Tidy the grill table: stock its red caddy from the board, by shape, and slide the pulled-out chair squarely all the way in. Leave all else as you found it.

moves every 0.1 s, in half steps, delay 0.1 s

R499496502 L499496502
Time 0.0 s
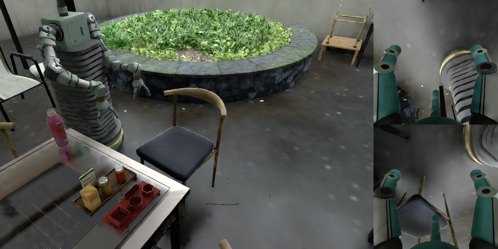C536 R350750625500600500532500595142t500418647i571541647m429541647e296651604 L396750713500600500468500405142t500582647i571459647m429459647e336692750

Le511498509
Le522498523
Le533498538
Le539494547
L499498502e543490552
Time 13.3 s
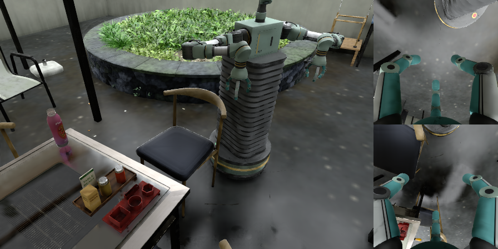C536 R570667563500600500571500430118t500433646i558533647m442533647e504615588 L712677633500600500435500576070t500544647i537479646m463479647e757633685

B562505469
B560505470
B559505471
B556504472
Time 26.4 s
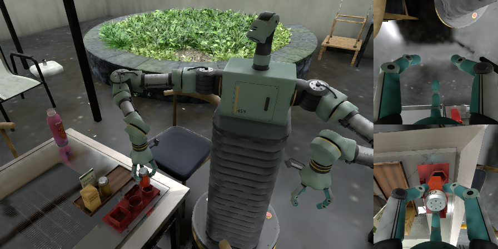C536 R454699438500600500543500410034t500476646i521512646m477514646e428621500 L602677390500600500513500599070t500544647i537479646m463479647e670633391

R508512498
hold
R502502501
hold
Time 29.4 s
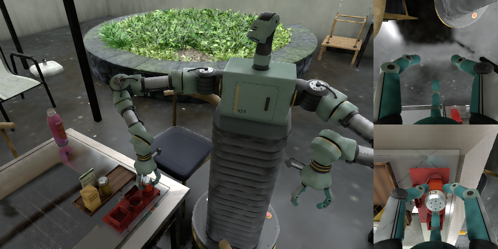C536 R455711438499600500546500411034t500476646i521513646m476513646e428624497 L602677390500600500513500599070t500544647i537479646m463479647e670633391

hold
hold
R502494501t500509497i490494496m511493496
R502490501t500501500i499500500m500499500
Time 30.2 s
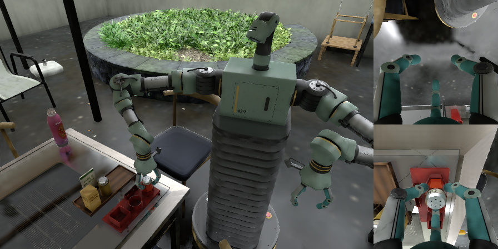C536 R455709438499600500546500411040t500473647i524514646m474515647e428623497 L602677390500600500513500599070t500544647i537479646m463479647e670633391

R501432502t500493500m496502500
R494414502500498500500t500495500m498501500
R469406501500492500500
R435412501502484499500
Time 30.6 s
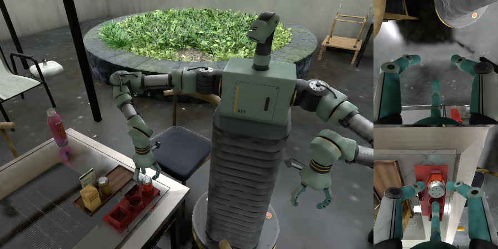C536 R455700438499600500546500411051t500466647i528517646m470517647e428621500 L602677390500600500513500599070t500544647i537479646m463479647e670633391

R400436501502476499500i501500500
R373462503502470499500
R359482503499468498500
R351492504500466500500
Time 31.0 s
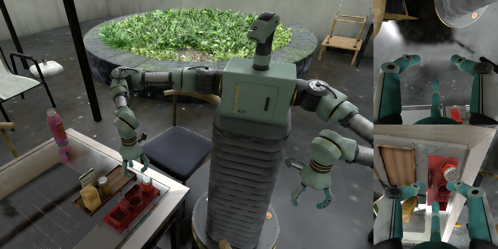C536 R438691438500600501558501418052t500466647i529517646m470516647e428619507 L602677391500600500513500599070t500544647i537479646m463479647e670633391

R348496502498464501500
R351496504500464500500
R353496503500464500500
R359496503501466502500
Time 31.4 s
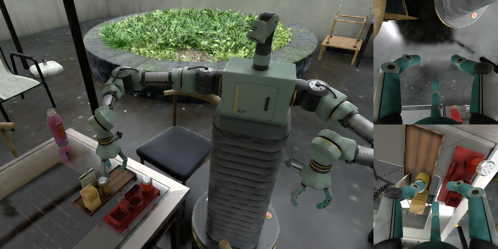C536 R418691439501600500570500428052t500466647i529517646m470516647e428619508 L602677391500600500513500599070t500544647i537479646m463479647e670633391

R373496503499468502500e498498459
R392498504499472502500
R417496502499478502500
R440498502499484502500
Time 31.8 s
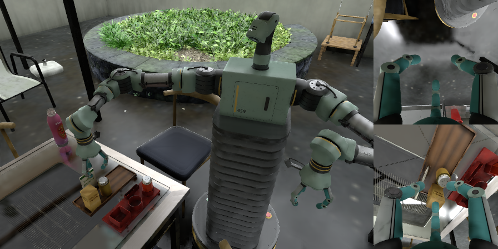C536 R399691439501600500580499440052t500466647i529517646m470516647e428619503 L602677390500600500513500599070t500544647i537479646m463479647e670633391

R463496501
R479496500
R490496501500498500500
R498496501
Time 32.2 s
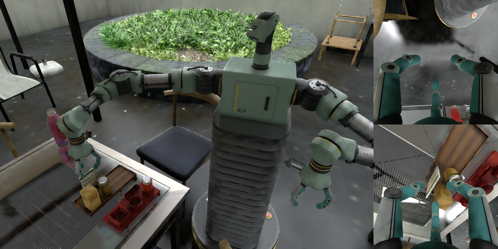C536 R392691439500600500583500445052t500466647i529517646m470516647e428619499 L602677391500600500513500599070t500544647i537479646m463479647e671633391

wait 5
R502494501
hold
hold
hold
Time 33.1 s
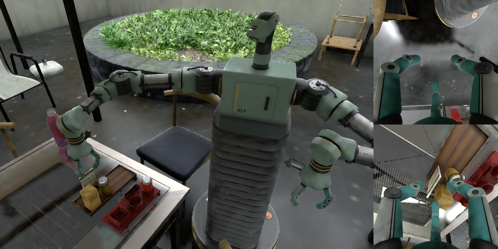C536 R392691439501600500584500445052t500466647i529517646m470516647e428619499 L602677391500600500513500599070t500544647i537479646m463479647e671633391

hold
R501510502500498500500t500509500i493496500m508496500
R496526501t500512500i490494500m511495500
R496546501t500509500i493496500m508496500
R499556502501498502500t500505498i493496498m506496498
R501554502t500503500i497499500m503498500
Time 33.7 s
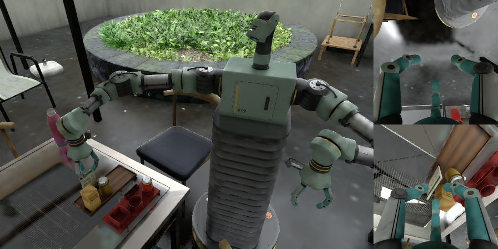C536 R391694439501600500584499446033t500476647i522512647m479512647e428620498 L602677391500600500513500599070t500544647i537479646m463479647e671633391

R503546503t500505499i495497498m505497498
R502530501t500509497i489494495m512494495
Rt500501499i498499499m502499499
R502504501t500497501i503502502m496502502
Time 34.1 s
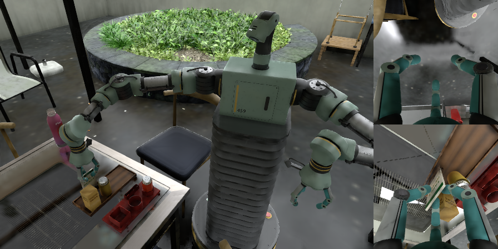C536 R391702439500600500584500446014t500484644i513507643m488507643e428623496 L602677391500600500513500599070t500544647i537479646m463479647e671633391

hold
hold
Rt500499501m499501501
Rt500501501i499499501m501500501
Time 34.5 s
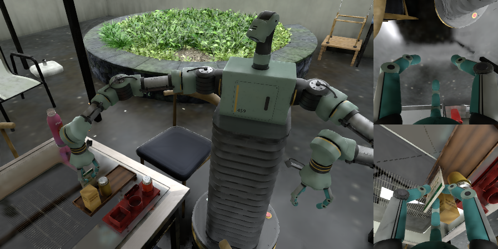C536 R391703439500600500584500446025t500480646i518510646m482510646e428623496 L602677391500600500513500599070t500544647i537479646m463479647e671633391

Rt500504500i497498500m504498500
Rt500505500i496498500
Rt500505500i496498500m505497500
Rt500505500i496498500m504498500
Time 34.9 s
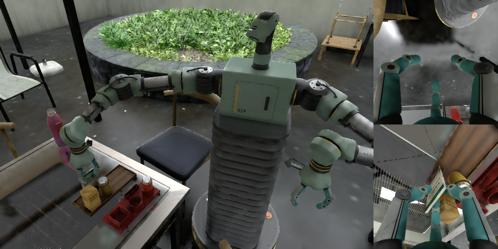C536 R391703439500600500584500446018t500484647i515509646m485509646e428623496 L602677391500600500513500599070t500544647i537479646m463479647e671633391

Rt500505500i496498500m504498500
Rt500505500i496497500m505497500
Rt500503500i496497500
Rt500499500i496497500m500499500
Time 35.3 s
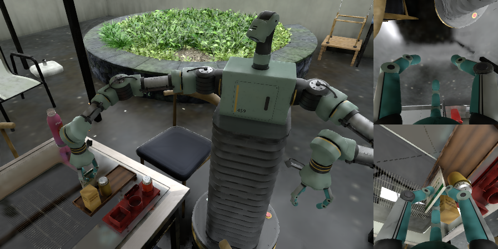C536 R391703439500600500584500446009t500488647i511507647m489507647e428623496 L602677391500600500513500599070t500544647i537479646m463479647e671633391

Ri495496499m499500499
Rt500500499i497497499
Rt500509496i494496496m508495496
Rt500515493i488492491m516491491
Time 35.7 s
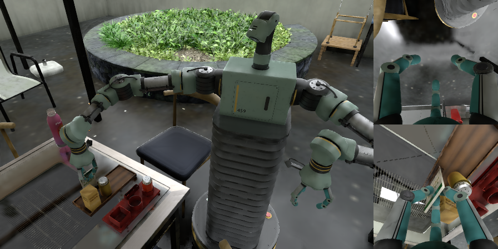C536 R391703439500600500584500446008t500486647i508505647m489506647e428623496 L602677391500600500513500599070t500544647i537479646m463479647e671633391

Rt500519490i482488486m520488487
hold
R502482501i484488488m515488490
R502464501
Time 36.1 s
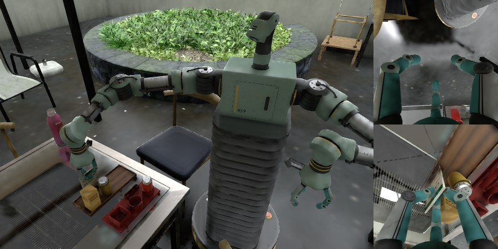C536 R391703439500600500584500446001t500490646i506505646m495505645e428623496 L602677391500600500513500599070t500544647i537479646m463479647e671633391

R502436501i484487488m514488489
R502414501
R509390501
R519374500
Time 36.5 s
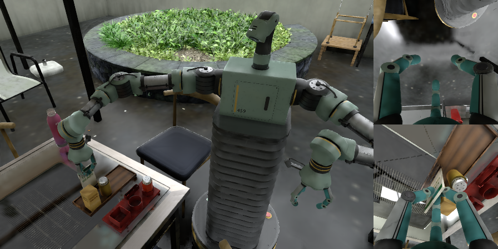C536 R391693439500600500584500446001t500489646i506505646m495505645e428620498 L602677391500600500513500599070t500544647i537479646m463479647e671633391

R548376500
R583394498i485487488m513487489
R614424497
R636454494
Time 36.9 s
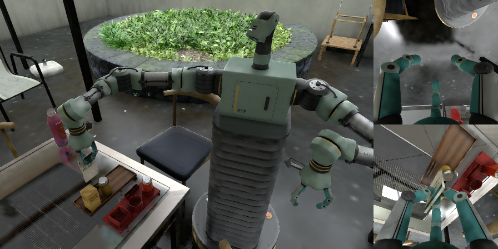C536 R400676438500600500584500446001t500489646i506504646m495505645e428616504 L602677391500600500513500599070t500544647i537479646m463479647e671633391

R647478495e501490523 Le499502498
R653492493e502492512
R653506495i486486488m513486489e501494502
R647522495
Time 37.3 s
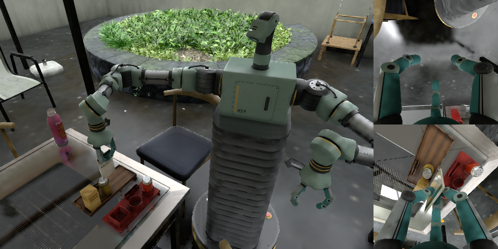C536 R419674437499600500584501446001t500489646i506504646m495505645e428615507 L602677391500600500513500599070t500544647i537479646m463479647e671633391

R618550497
R583578498
R546590501
R523588501
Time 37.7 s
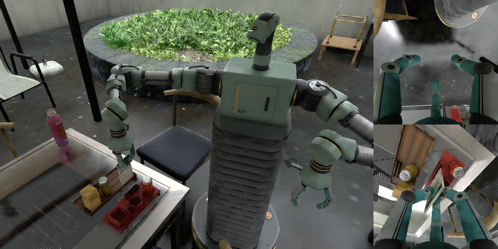C536 R437683436499600501584501446001t500489647i506504646m495504645e428617505 L602677390500600500513500599070t500544647i537479646m463479647e670633391

R509568501
R505548503m512486489
R502526501
R502514501i487486488m512485489
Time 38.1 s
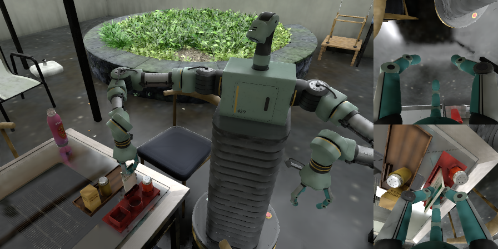C536 R438692436500600501584500446001t500489647i506504646m495504645e428619504 L602677390500600500513500599070t500544647i537479646m463479647e670633391

hold
hold
hold
Rt501518490i488486489m511485490
hold
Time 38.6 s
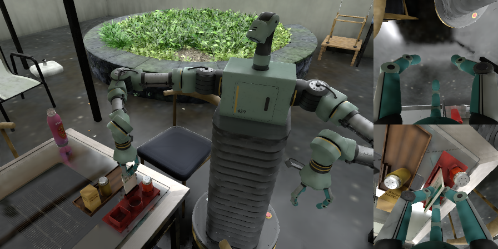C536 R438694436500600500584500446001t500489647i506504645m495504645e428619504 L602677391500600500513500599070t500544647i537479646m463479647e670633391

hold
R502498501
R502502501499502502500
R503506503499502504500
R505510503500502506500
R505512503500502506500
R504514501t501518489i489486490m510485490
